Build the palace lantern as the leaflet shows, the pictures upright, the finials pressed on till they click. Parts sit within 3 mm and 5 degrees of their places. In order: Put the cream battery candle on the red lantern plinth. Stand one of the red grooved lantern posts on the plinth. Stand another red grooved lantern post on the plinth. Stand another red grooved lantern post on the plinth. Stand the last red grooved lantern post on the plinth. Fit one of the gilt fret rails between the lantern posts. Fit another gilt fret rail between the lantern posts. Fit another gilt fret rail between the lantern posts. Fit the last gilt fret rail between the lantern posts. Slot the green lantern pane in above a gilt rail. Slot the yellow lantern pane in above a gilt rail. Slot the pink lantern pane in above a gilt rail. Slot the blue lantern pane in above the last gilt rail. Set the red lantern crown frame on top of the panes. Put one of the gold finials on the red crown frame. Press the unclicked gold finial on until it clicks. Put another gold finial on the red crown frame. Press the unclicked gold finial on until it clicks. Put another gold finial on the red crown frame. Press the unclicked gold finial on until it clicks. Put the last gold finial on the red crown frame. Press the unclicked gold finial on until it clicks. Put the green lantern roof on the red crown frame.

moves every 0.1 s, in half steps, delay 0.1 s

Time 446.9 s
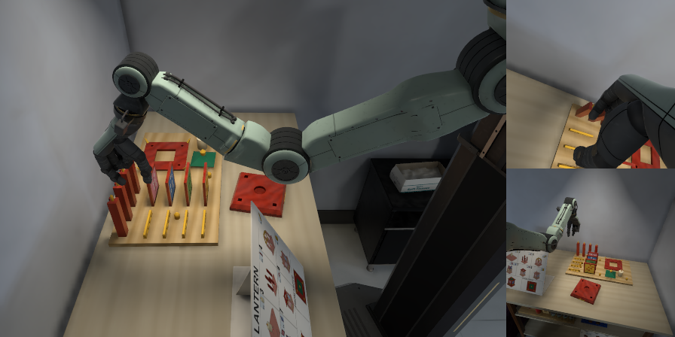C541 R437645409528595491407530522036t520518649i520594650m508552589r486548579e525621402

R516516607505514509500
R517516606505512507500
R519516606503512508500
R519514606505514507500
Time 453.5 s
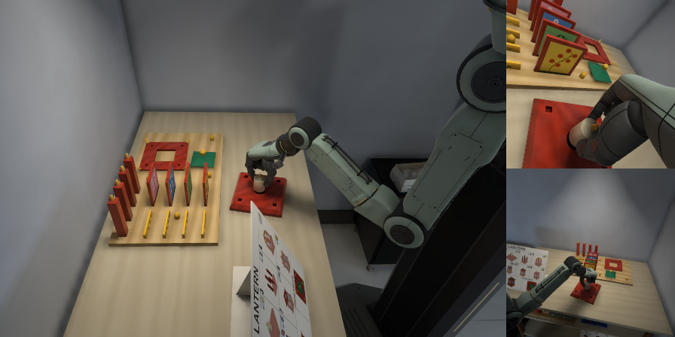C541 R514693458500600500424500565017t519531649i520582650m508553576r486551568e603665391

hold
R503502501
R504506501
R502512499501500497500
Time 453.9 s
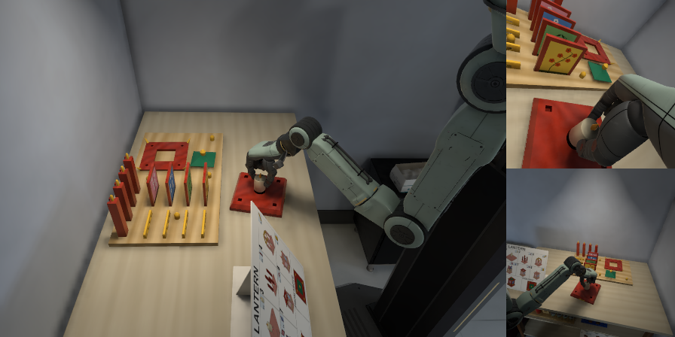C541 R515693458500600500424500565017t519531649i520582650m508553576r486551568e604665391

R500514500
R500514500500500500500
R500516500
hold
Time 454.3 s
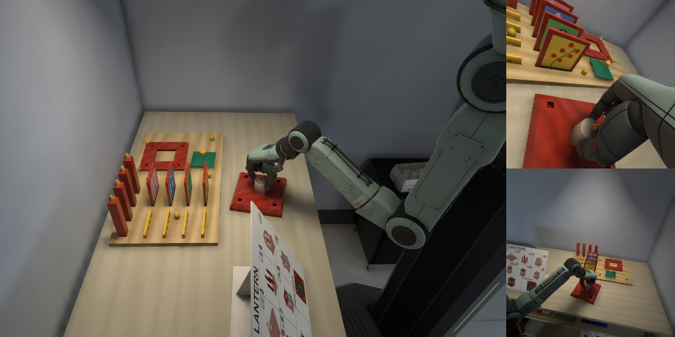C541 R515697458501600500424501565017t519531649i520582650m508553576r486551568e604665390

hold
hold
R500502500t501509498i501491498m500501500
Rt500503500i500497500
Rt500499500i500501500m500499500
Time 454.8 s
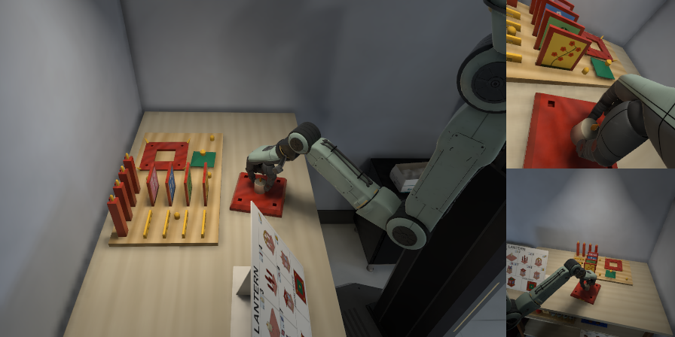C541 R515697458501600500424500565019t519530649i520583650m508554576r486551568e605665390

Rm500499500
Rt500499500i500501500
R500498500i500501500
R499478498t500497500i500503500
R497452499t500493500i500507500m500500504r500499503
R488426496500502500500m500500507r500499506
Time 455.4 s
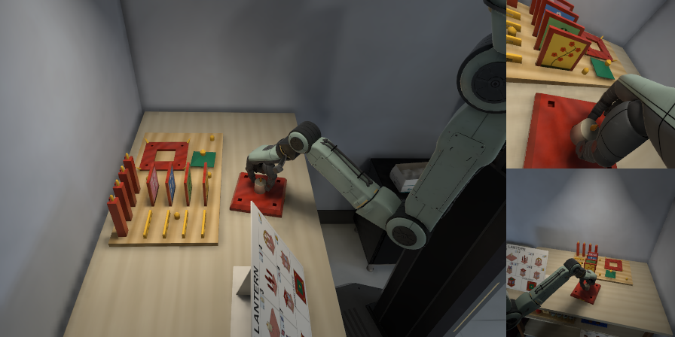C541 R515694458501600500424500565023t519527649i520586650m508553576r486551568e603665391

R477408489498506501500i499503500m500500507r500499506
R459408481496510501500m500500507r500499507
R441418473496516501500m500500506r500499506
R423432464495520504500m500500505
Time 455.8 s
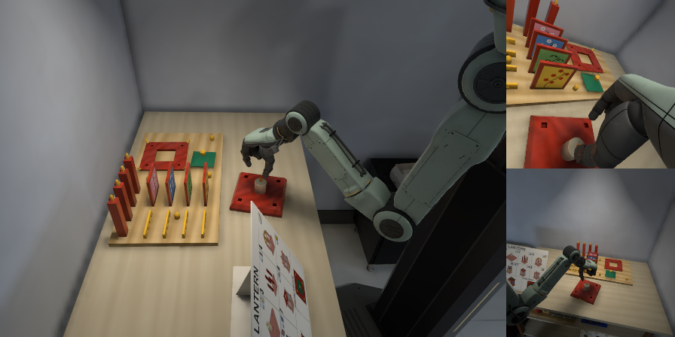C541 R508675455499600499428500570030t519522649i519591650m508552586r486549576e591663398

R414446461495522504500
R408458459495522504500r500500501
R408466457496522506500
R407468455496524506500
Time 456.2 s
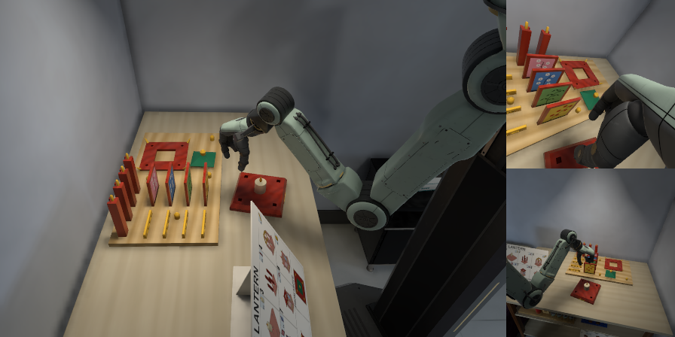C541 R486663444495600496443500582031t519522649i519591650m508552589r486549579e573658401

R405468456496524508500
R407470455496524508500
R407470455496524508500
R408468457498524507500
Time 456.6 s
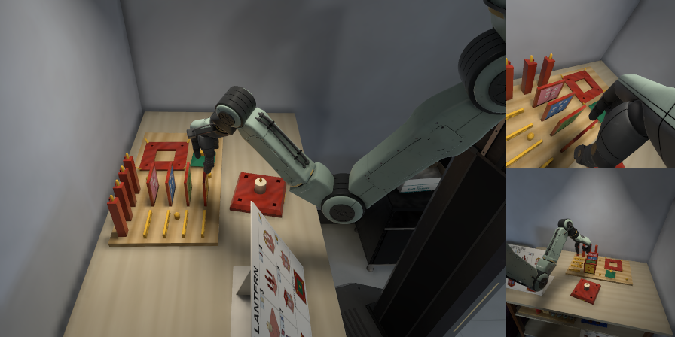C541 R464656434489599495460501592031t519522649i519591650m508552589r486549579e555650398

R408468457498524507500
R407468455496524508500
R407470455499524509500
R410472458499522509500
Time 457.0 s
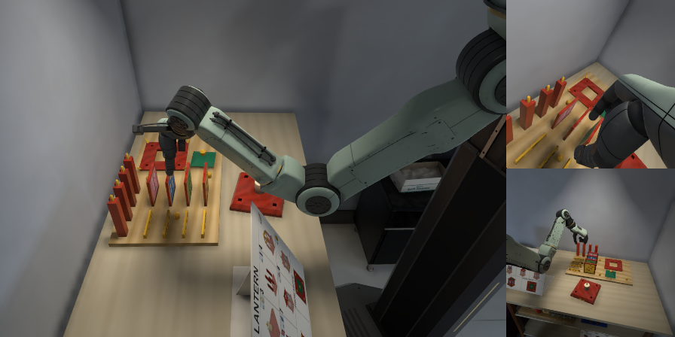C541 R443649424483599496479501598031t519522649i519591650m508552589r486549579e537637393

R415476459499522509500
R423486464500520506500
R433500469500516506500
R441510473500514506500
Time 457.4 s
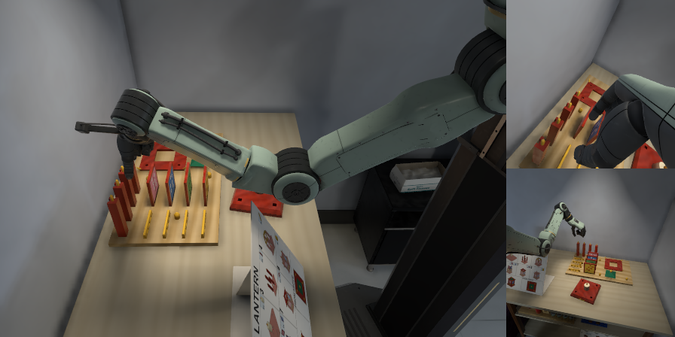C541 R425646416479598498494500600031t519522649i519591650m508552589r486549579e524621387

R449530476500512506500
R459554481499510504500
R472566487499506504500
R487562494
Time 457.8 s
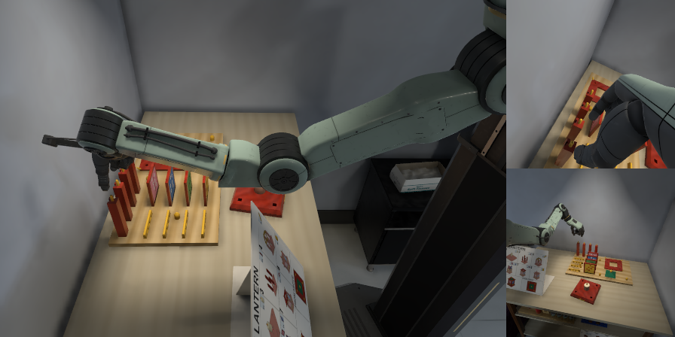C541 R416656412476597501502500600031t519522649i519591650m508552589r486549579e518612384

R497546499499500503500
R501520502
R501504502500500500500
hold
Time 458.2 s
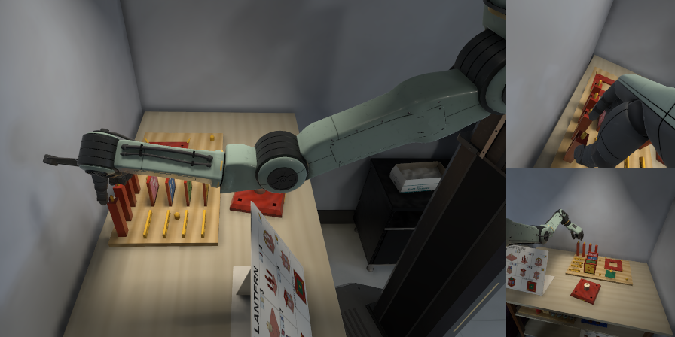C541 R415662412475597500503500600031t519522649i519591650m508552589r486549579e519613384

hold
R502524506t500504500i500497500
R503544509499502498500t500506500i500495500
R502552506
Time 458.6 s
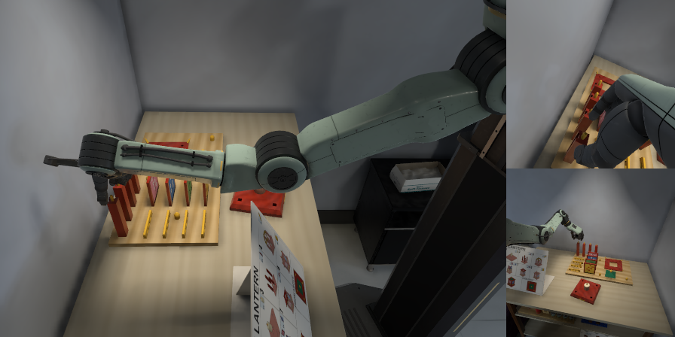C541 R416666412476597501503500600028t519524649i519589650m508552589r486549579e519613384

R498548501t500505500i500495500
R500540500t500505500i500495500
R500522500t500505500i500495500
R502510499t500505500i500495500
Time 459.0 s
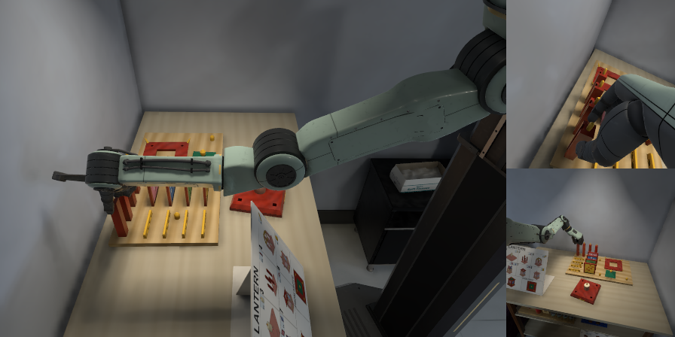C541 R416675413476597500503500600018t519530649i520583650m508552589r486549579e518611385

Rt500505500i501495500
R500500500t500505500i501495500
Rt500505500i501495500
Rt500505500i500495500
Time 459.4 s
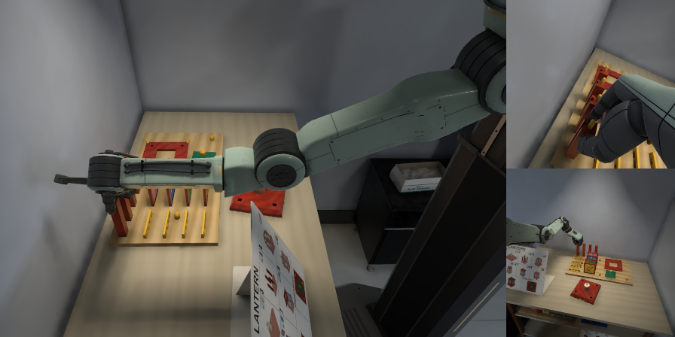C541 R416676413476597500503500600010t519536649i521578650m508552589r486549579e518611385

Rt500502499i500499499
Rt501506498i501494498m500500499r500500499
R500502500t501512496i502489496m500500496r500500496
Rt501514496i502486496
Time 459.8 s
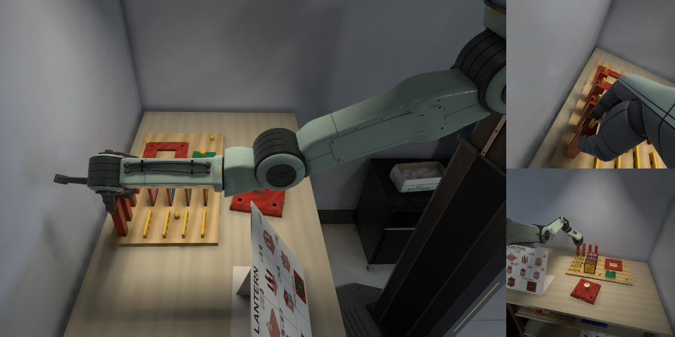C541 R416676413476597500503500600007t520538649i521576650m508552589r486549579e518611385

Rm500500496r500500497
Rm500500496r500500497
Rm500500496r500500497
Rm500500496r500501497
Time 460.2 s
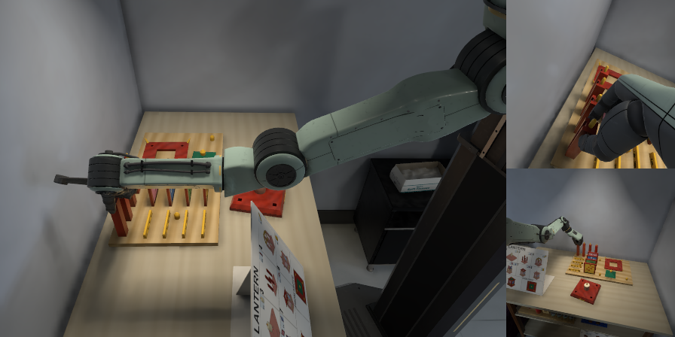C541 R416676413476597500503500600006t519539648i521575650m508553583r486549574e518611385

Rm500500496r500501497
R500498500
R500490500i502488497m500500497r500501497e502492499
R500476500e502476499
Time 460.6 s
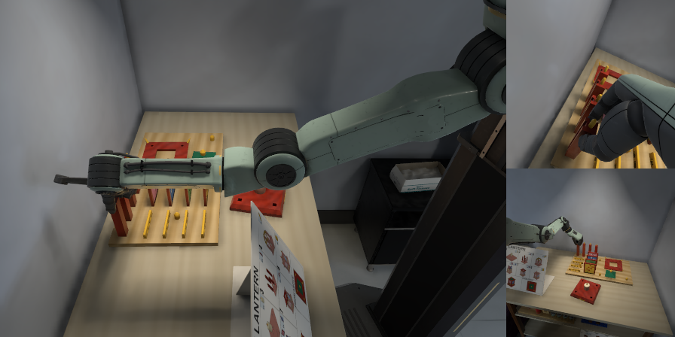C541 R416676413476597500503500600006t519539648i521575650m508553578r486550570e518611385

R500460500m500501498r500501498e502464499
R502450499e502464499
R502452499e502464499
R500458500e500462500
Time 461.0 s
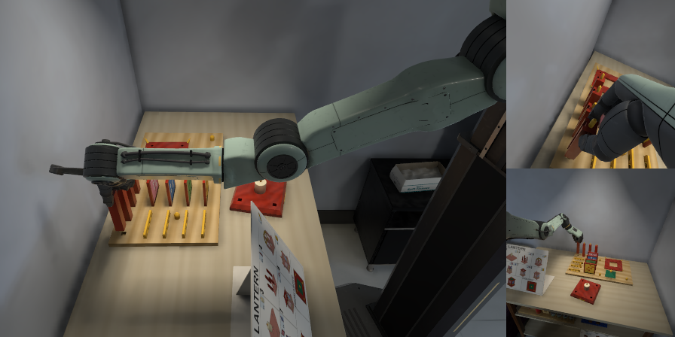C541 R416666413476597500503500600007t519539648i522575650m508554576r486551568e518603385

R500464500e500462500
R500464500e500462500
R500464500e500462500
R500466500e500464500
